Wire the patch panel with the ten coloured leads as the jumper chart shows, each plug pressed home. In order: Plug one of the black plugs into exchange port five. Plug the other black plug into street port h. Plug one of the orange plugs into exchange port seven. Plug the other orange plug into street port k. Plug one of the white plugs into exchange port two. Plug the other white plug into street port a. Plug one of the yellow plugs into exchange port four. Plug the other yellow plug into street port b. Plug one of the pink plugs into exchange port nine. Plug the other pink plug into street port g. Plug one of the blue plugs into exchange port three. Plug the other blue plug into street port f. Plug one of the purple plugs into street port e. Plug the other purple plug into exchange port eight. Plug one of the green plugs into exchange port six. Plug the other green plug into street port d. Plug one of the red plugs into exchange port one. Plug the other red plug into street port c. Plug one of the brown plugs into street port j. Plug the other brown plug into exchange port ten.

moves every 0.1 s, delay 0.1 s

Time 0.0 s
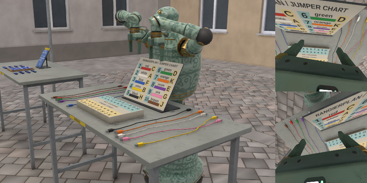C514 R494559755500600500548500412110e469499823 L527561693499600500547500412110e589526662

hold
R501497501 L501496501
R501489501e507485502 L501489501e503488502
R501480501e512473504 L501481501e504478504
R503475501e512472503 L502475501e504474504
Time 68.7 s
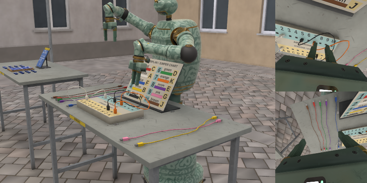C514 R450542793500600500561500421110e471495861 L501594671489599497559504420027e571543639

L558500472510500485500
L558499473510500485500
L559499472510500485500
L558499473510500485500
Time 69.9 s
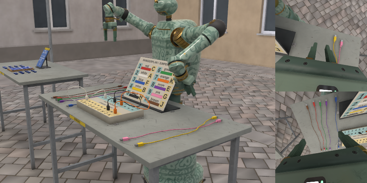C514 R450542793500600500561500421110e471496861 L579604644549578539561502421027e602515647

L557522489510501485500
L552527489510501485500
L536538493508501487500
L521545497506501490500
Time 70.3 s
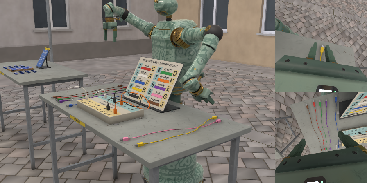C514 R450542793500600500561500421110e471496861 L600620640565557550561501421027e595526643

L509531498503501495500
L503513499500501498500
hold
hold
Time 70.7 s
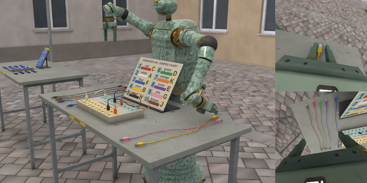C514 R450542793500600500561500421110e471496861 L602625640567554551560500420027e591535641

hold
hold
hold
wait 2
L500501500
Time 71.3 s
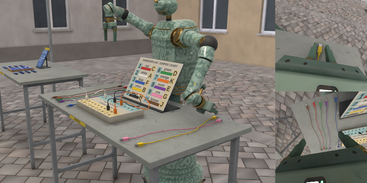C514 R450542793500600500561500421110e471496861 L601625640567555550560500420027e591534641

hold
hold
hold
L500507500500499500500
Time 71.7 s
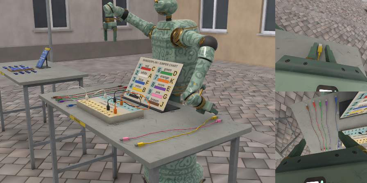C514 R450542793500600500561500421110e471496861 L601626640567555550560500420027e591535641

L499515499
L499516499500499500500
L500513500
L501508501
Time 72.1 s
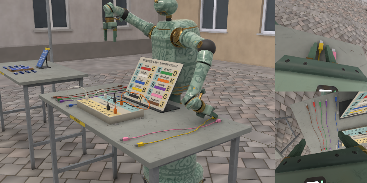C514 R450543793500600500561500421110e471496861 L601633639566554552561500421027e588541641

L501503501500500500473
hold
hold
hold
L499496500
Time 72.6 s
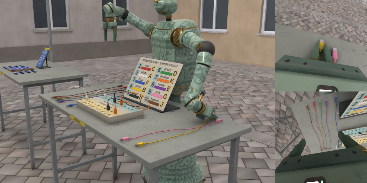C514 R450542793500600500561500421110e471496861 L601633640566554552562500421014e588541641

L493475502500499504500
L486454504500497508500
L480446506500495513500e527452509
L474447507501494518500e531455515
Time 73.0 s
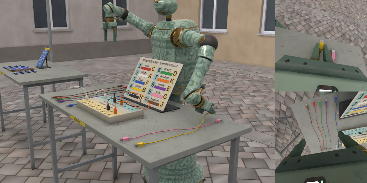C514 R450542793500600500561500421110e471495861 L597620640560560553563505423014e596525643

L464455509501494520500
L454464511500494520500
L446473513499494518500
L441480514498495517500
